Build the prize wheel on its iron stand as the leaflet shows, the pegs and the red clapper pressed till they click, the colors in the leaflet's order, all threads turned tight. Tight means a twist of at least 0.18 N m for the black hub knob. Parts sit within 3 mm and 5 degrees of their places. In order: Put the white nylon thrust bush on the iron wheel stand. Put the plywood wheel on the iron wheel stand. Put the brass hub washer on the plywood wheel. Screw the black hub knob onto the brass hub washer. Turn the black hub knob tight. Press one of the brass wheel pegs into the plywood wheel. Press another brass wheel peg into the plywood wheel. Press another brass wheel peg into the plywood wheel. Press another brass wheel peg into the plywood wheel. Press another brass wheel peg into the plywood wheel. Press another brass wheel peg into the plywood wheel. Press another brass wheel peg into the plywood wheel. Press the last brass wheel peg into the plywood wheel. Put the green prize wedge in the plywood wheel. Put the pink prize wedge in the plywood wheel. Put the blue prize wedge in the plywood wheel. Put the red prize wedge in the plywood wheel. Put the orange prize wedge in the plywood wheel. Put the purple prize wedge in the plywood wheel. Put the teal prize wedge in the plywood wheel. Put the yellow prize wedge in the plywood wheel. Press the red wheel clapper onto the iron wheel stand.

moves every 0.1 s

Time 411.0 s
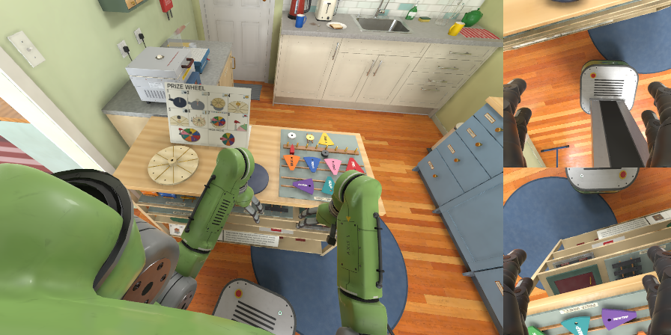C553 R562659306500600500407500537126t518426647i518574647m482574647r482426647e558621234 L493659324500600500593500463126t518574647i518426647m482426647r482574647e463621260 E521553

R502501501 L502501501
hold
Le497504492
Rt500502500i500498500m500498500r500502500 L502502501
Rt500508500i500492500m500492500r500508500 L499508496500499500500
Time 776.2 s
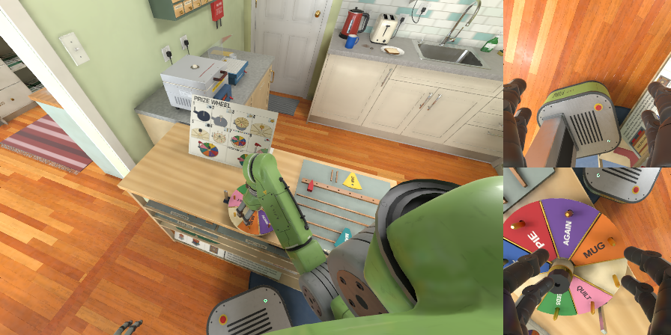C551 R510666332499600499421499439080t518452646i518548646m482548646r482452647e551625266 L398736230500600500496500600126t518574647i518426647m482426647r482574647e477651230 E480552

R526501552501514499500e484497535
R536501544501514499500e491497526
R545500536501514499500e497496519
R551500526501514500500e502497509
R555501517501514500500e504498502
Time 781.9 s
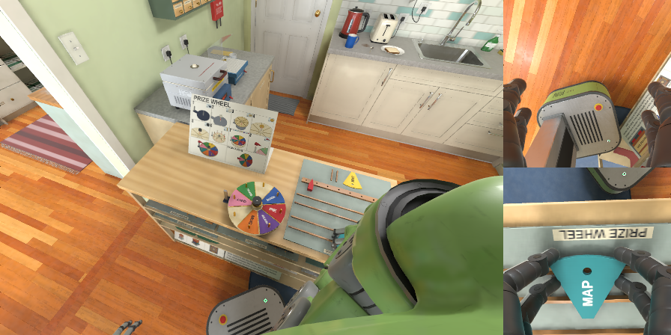C551 R594688305500600500406500535055t519464647i518535647m482539647r482461647e542636256 L398735230500600500496500600126t518574647i518426647m482426647r482574647e477651230 E480552

Rt500502499i500497499m500495499r500505499
Rt500505499i500491498m500487498r500513498
Rt500508497i500485496m500478496r500522496
Rt500510498i500484496m500478496r500523496
hold
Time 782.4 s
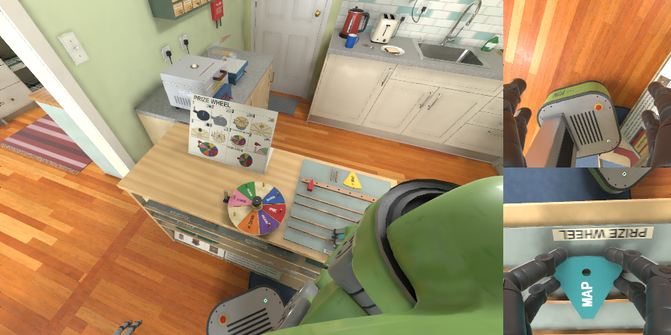C551 R594688305500600500406500535035t519473645i518524645m482538646r482460647e542636256 L398735230500600500496500600126t518574647i518426647m482426647r482574647e477651230 E480552

Rm500479496
Rt499503499
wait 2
R502498501
R503492502
R509486507
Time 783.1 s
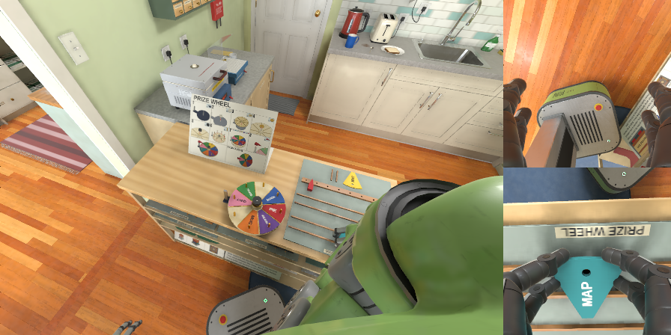C551 R594686305500600500406500535033t519474645i518523644m482538646r482460647e543635256 L398735230500600500496500600126t518574647i518426647m482426647r482574647e477651230 E480552

R516481514
R525480525
R531480535
R527478542500502500500
R517476545500504500500
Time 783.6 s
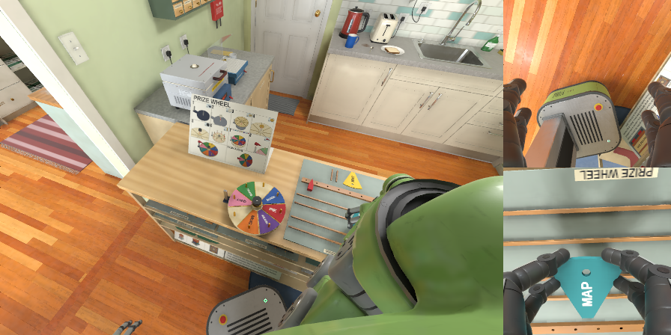C551 R605675319500600500407500536033t519474645i518523644m482538646r482460647e557632269 L398735230500600500496500600126t518574647i518426647m482426647r482574647e477651230 E480552

R499478545500506500500
R482482544501507500500e497488508
R467488539501508500500e488490501
R459493533501509500500e484490496 Le481501502
R454498527501509500500e482495493
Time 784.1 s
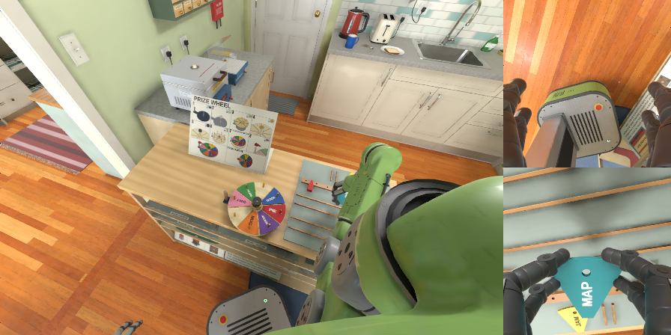C551 R594666340501600500412501548033t519474645i518523644m482538646r482460647e561627279 L398736230500600500496500600126t518574647i518426647m482426647r482574647e476651230 E480552

R452500523501509500500e482495490 Le483506502
R450501520501510501500e483496491
R449502518500510501500e484497492
R448502516500509501500e485498494
R447502514501509501500e486498494
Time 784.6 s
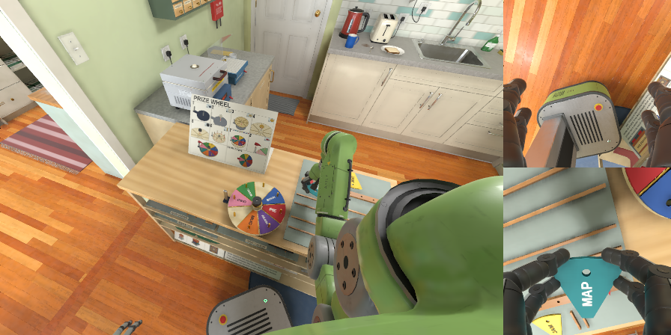C551 R565665351501600500423501563033t519474645i518523644m482538646r482460647e556626280 L398735230500600500496500600126t518574647i518426647m482426647r482574647e477651230 E480552

R446503510501509501500e486497495
R446502508500510501500e486497497
R446502505500510501500e486498499
R446502503501509501500e485499499
R447502498501509501500e485498497
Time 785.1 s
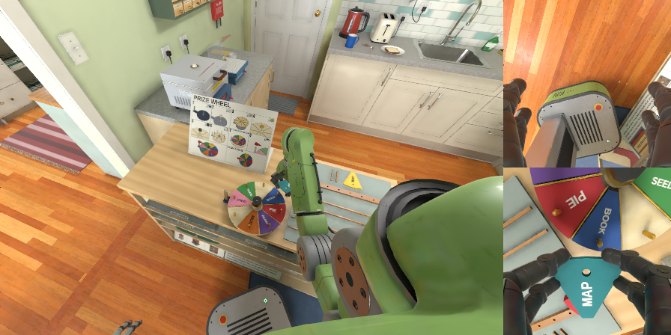C551 R536665354502600500435501576033t519474645i518523644m482538646r482460647e550625282 L398735230500600500496500600126t518574647i518426647m482426647r482574647e477650230 E480552

R448501492500509502500
R451501482500510502500e487499491
R456502471500510501500e491499484
R465502460500509501500e497498475
R472502454500508501500e502497472 Le481503502
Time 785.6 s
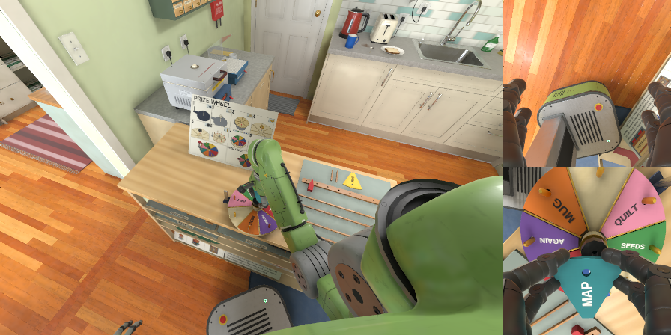C551 R512666340501600501449500586033t519474645i518523644m482538646r482460647e547626276 L398736230500600500496500600126t518574647i518426647m482426647r482574647e477651230 E480552

R470501459500506501500e499498481
R464502471499505501500e493497496
R457504490499503501500e481496513
R456508504499502501500e472497523
R466512508e473502522 Le482505502
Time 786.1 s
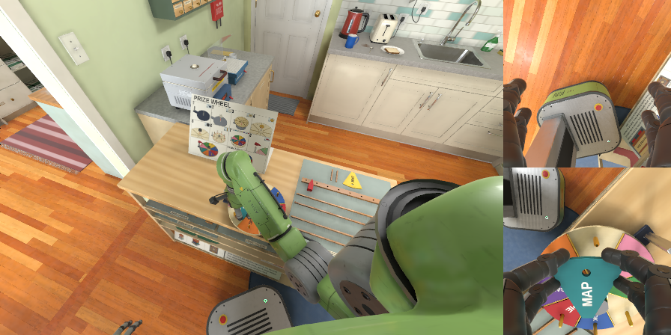C551 R493666332501600500455500589033t519474645i518523644m482538646r482460647e544625275 L398735231500600500496500600126t518574647i518426647m482426647r482574647e477651230 E480552

R480513506
R493509503
hold
hold
hold
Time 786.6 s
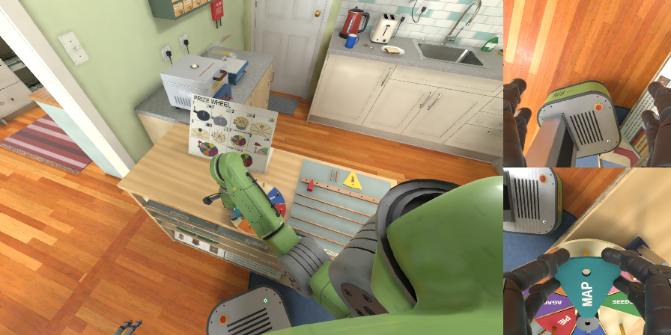C551 R488669333501600500455500589033t519474645i518523644m482538646r482460647e541627278 L398735230500600500496500600126t518574647i518426647m482426647r482574647e477650230 E480552

hold
hold
hold
hold
hold
R502507499501500499500
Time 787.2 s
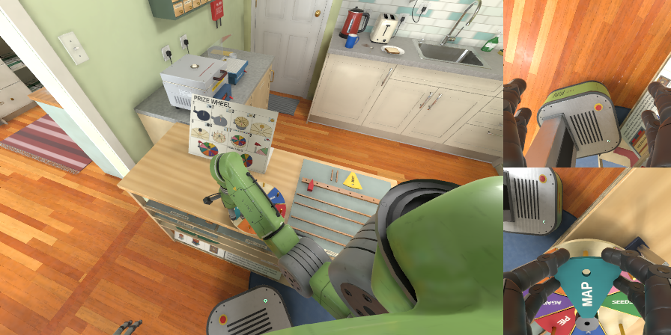C551 R488670333501600500455500589033t519474645i518523644m482538646r482460647e541627278 L398735230500600500496500600126t518574647i518426647m482426647r482574647e477650230 E480552

R502514499501500498500
R502516499501500498500
R502515500
R502514500
R502514500
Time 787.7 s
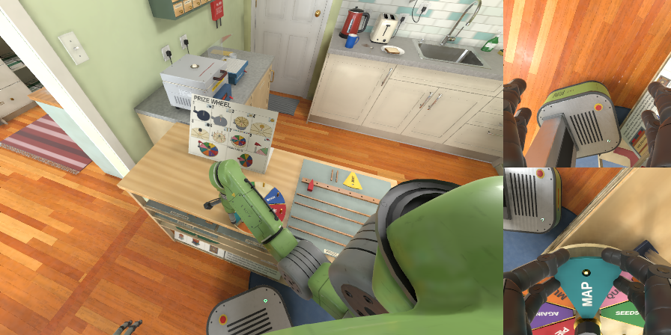C551 R488676333503600501455500589033t519474645i518523644m482538646r482460647e541631277 L398735230500600500496500600126t518574647i518426647m482426647r482574647e477650230 E480552

R502512500
R502510500i500493498
R502506500t500497501i500499500m500486498r500516498
Rt500487502i500513502m500499500r500503500
Rt500480502i500522502m500508500r500494500
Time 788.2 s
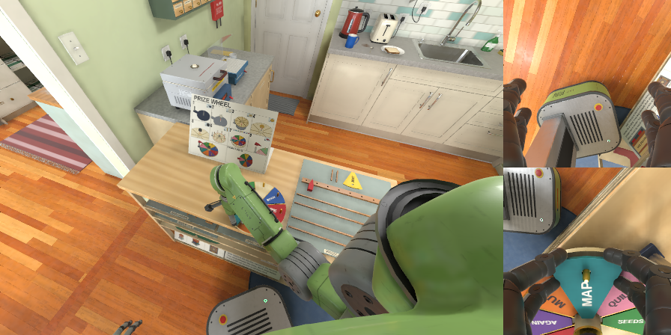C551 R488680333503600502455500589043t519468646i518527645m482539647r482460647e541632277 L398735230500600500496500600126t518574647i518426647m482426647r482574647e477650230 E480552

Rt499480501i500524502m500509500r500493500
Rt499486500i500521500m500509500r500492500
Rt500495500i500509500m500505500r500495500
Rt501500500i500501500m500501500r500499500
Rt500502500
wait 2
Ri500499500
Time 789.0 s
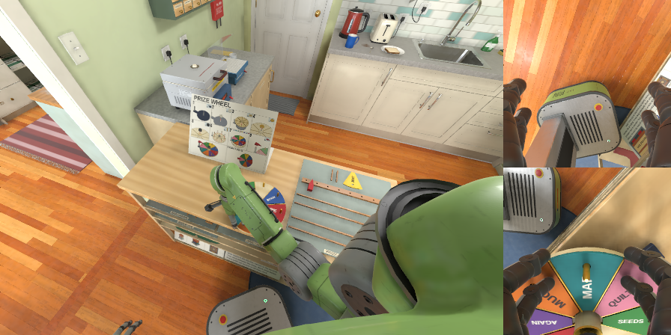C551 R488680333503600502455500589079t518453647i518548647m482547647r482453647e541632277 L398735230500600500496500600126t518574647i518426647m482426647r482574647e477650230 E480552

hold
R502501499
hold
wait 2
R502495500
R502487500
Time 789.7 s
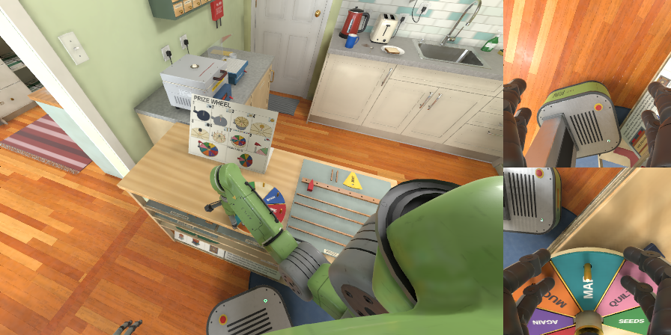C551 R488680332503600501455500589078t518453647i518547647m482547647r482453647e541632276 L398735230500600500496500600126t518574647i518426647m482426647r482574647e477650230 E480552

R502480500
R502477500499500501500
R502481500
R502486501499500502500
hold
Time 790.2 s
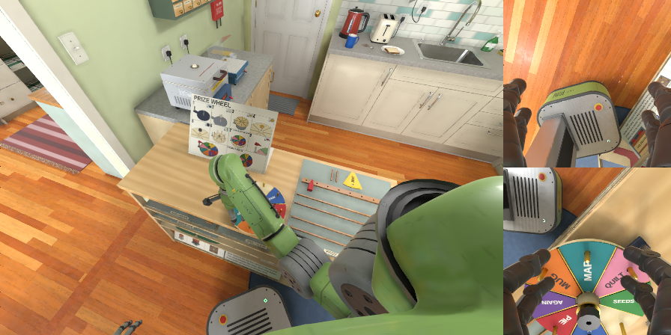C551 R488669332501600501455500589078t518453647i518547647m482547647r482453647e541628277 L398735230500600500496500600126t518574647i518426647m482426647r482574647e477650230 E480552

hold
R502501500
hold
hold
Rt500496501i500504501m500504501r500496501
Rt500487502i500512502m500512502r500487502
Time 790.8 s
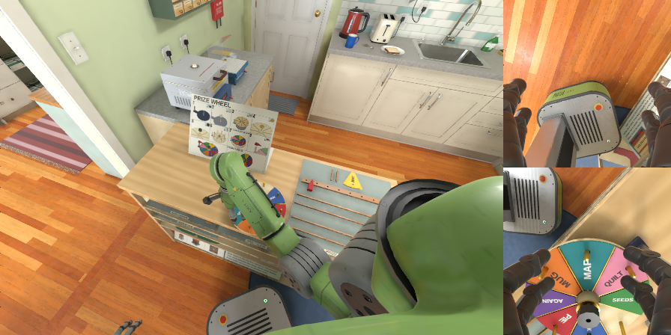C551 R488668332500600500455500589080t518452647i518548647m482548647r482452647e541627277 L398735230500600500496500600126t518574647i518426647m482426647r482574647e477650230 E480552

Rt500481502i500521501m500521501r500479501
Rt500479499i500522499m500522499r500478499
Rt500485498r500485498
Rt500491498
hold
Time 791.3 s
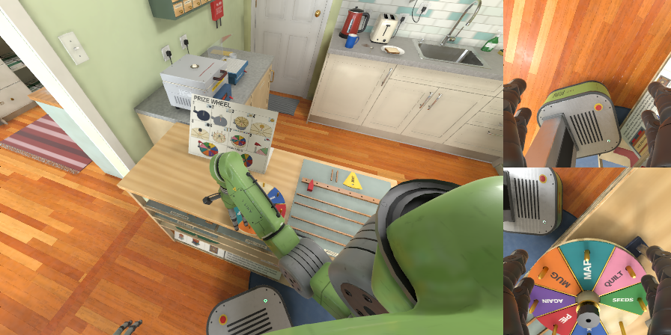C551 R488668332500600500455500589126t518427647i518573647m482573647r482427647e541627277 L398735230500600500496500600126t518574647i518426647m482426647r482574647e477650230 E480552

Rt500499500
R503501500t500506500i500498500m500498500r500502500
R509498502t500513500i500492500m500492500r500508500
R517495505i500489500m500488500r500511500
R531496510500499500500t500510499i500490499m500489499r500511499
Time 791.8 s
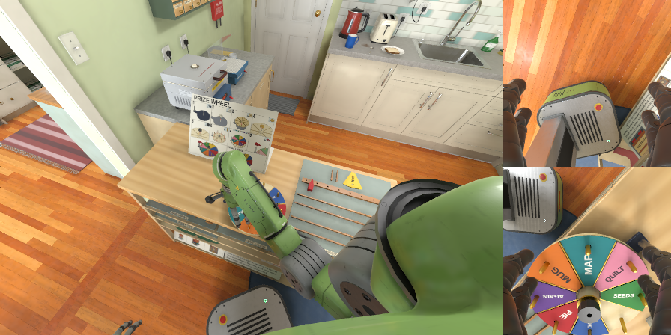C551 R491667333500600501455500589114t518436647i518566647m482566647r482434647e542627277 L398735230500600500496500600126t518574647i518426647m482426647r482574647e477650230 E480552

R544499515500497500500t500506499i500490499m500489499r500510499
R550501519500491500500t500505500i500490500m500489500r500511500e507490498 Le480504502
R551502521499483499500t500505500i500488500m500488500r500512500
R549502524500473499500t500505500i500488500m500487499r500512500
R548501527500464499500t500507500i500489498m500488495r500512497
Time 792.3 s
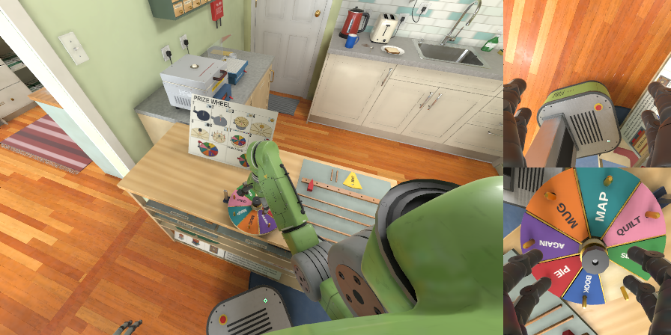C551 R512666342500600500440500580091t518444646i518552647m482550647r482449647e548623275 L398735230500600500496500600126t518574647i518426647m482426647r482574647e477651230 E480552

R548501525500457499500t500508500i500489493m500494498r500510493e501491508
R549501522500452499500t500508500i500495496m500495494r500506495e502495507
R552502517500450499500t500509497i500496495m500498497r500503496e503498504
R553502513500450499500t500507495i500500499m500499499r500500499e504498502
R553501510500450499500t500503500i500493497m500494498r500506498e504498501
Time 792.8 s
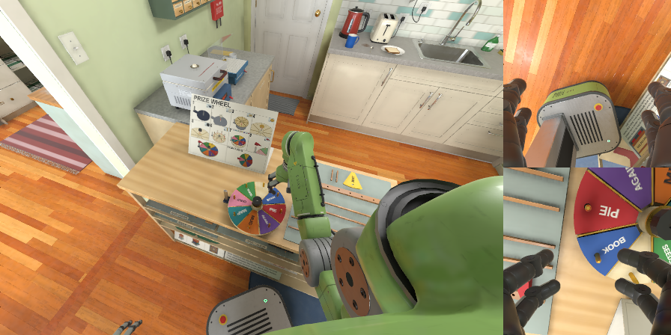C551 R540666353499600500400499502065t518458644i518539641m482539641r482461641e551622279 L398735230500600500496500600126t518574647i518426647m482426647r482574647e477650230 E480552

R553501509501450499500t500501498i500500499m500500499r500500499e505497502
R553502511500449499500t500502500i500497500m500497500r500503500e505496504
R553502514500449499500t500508497i500493499m500493499r500507499e506494508
R552502516500450499500t500502497i500502500m500502500r500498500e507494511
R552502518500450499500e508493513
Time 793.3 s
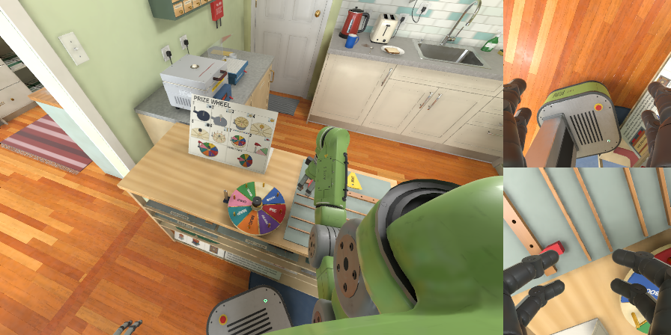C551 R567666358499600500436499423053t518464641i518533639m482534640r482467639e557620287 L398736230500600500496500600126t518574647i518426647m482426647r482574647e477651230 E480552

R552502519500449499500e509488514 Le482504502
R551502519501449499500
R551502518501450499500m500501500
R552502519501450499500
R552502520501452499500
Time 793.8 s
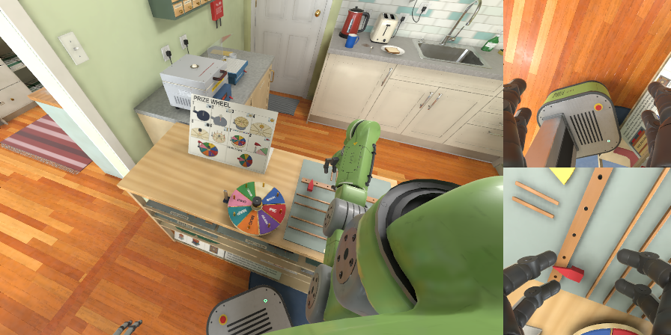C551 R590666366499600499512500401061t518462640i518539640m482539640r482461640e568613299 L398735230500600500496500600126t518574647i518426647m482426647r482574647e477651230 E480552

R552503520501455499500
R552505520501463499500
R552508520501472499500
R549515519501483499500e516498515 Le483503502
R542523518501491499500
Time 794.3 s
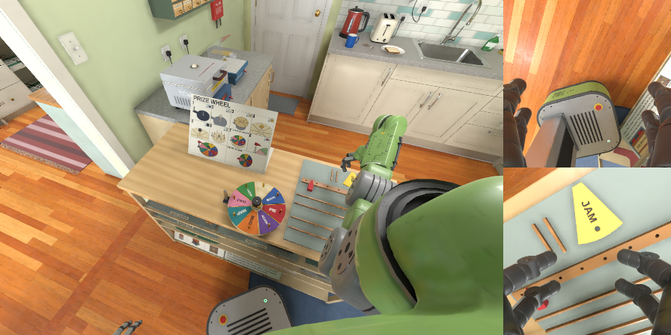C551 R618669375499600499572500430061t518461640i518539640m482539640r482461640e584606313 L398735230500600500496500600126t518574647i518426647m482426647r482574647e476651230 E480552

R528526513
R515524509
R506516506
hold
R503503504
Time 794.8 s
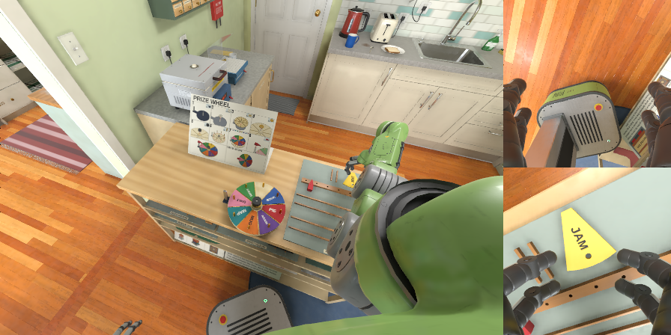C552 R625677378500600500574500432061t518461640i518539640m482539640r482461640e588607317 L398736230500600500496500600126t518574647i518426647m482426647r482574647e476651230 E480552

hold
R504505504
R504512504
R503520504
R503528504
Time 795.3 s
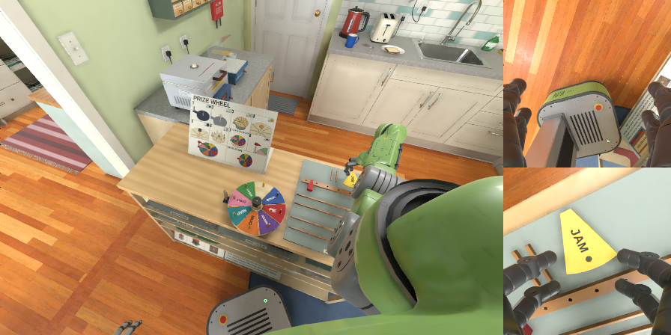C551 R625680378500600500574500432061t518461640i518539640m482539640r482461640e588608317 L398735230500600500496500600126t518574647i518426647m482426647r482574647e476651230 E480552

R503530504
R503526504
R504520504
R504516504
R504514504t500502497i500497496m500497496r500503496
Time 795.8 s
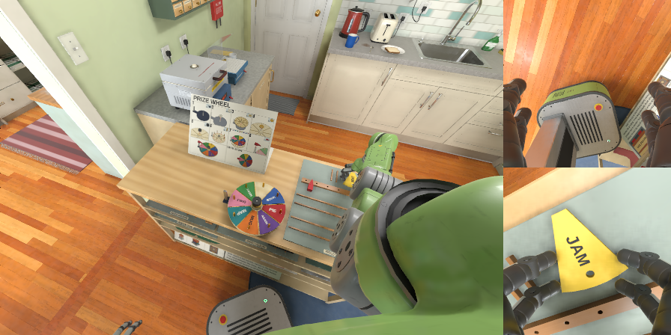C552 R625690378500600500574500432061t518461640i518539640m482539640r482461640e589611318 L398735230500600500496500600126t518574647i518426647m482426647r482574647e476651230 E480552

R504511505t500506493i500492491m500492491r500508491
R504510504t500510493i500497499m500497499r500503499
R504510504t500504500i500496502m500496502r500504502
R504510504t500502504i500494504m500494504r500505504
Rt500502502i500490499m500491499r500508500
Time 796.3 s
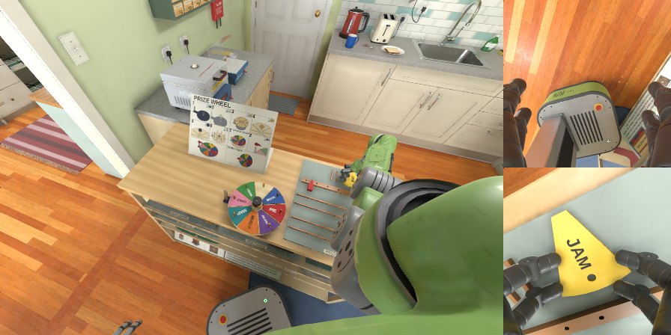C551 R625691379500600501574500432053t518467635i518536637m482536638r482465636e590611319 L398736230500600500496500600126t518574647i518426647m482426647r482574647e477651230 E480552

R504513503t500504499i500489497m500490497r500509498
Rt500505498i500489496m500489496r500510497
Rt500506498
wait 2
R504508504
R503501503
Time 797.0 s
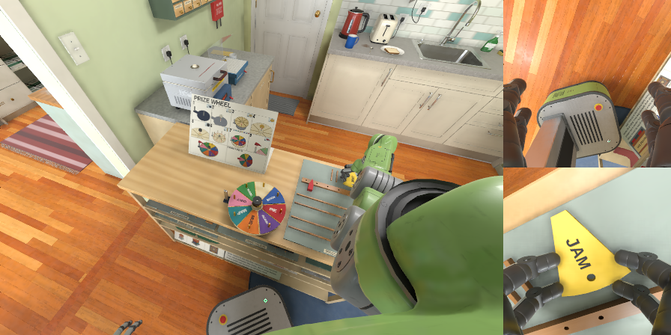C551 R626691379500600501574501432054t518466636i518536637m482535637r482465636e590611320 L398736230500600500496500600126t518574647i518426647m482426647r482574647e477651230 E480552

R503488503
R500472503
R493461502500502500500
R483459499499506500500
R473465498499514500500
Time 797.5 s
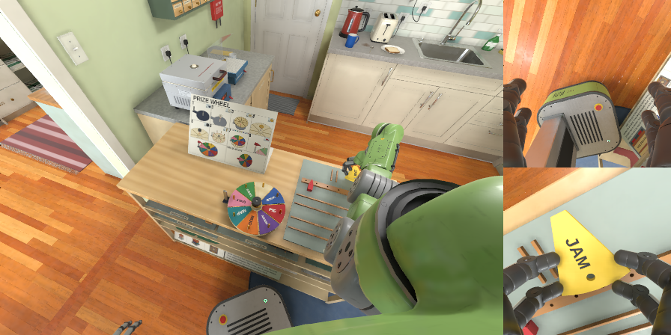C551 R621676378500600501571500430054t518466636i518535637m482535637r482465636e585609315 L398735230500600500496500600126t518574647i518426647m482426647r482574647e476651230 E480552

R465474497499524501500
R459483496499536501500
R456490496499544501500
R454496495499549501500
R453500495500550502500
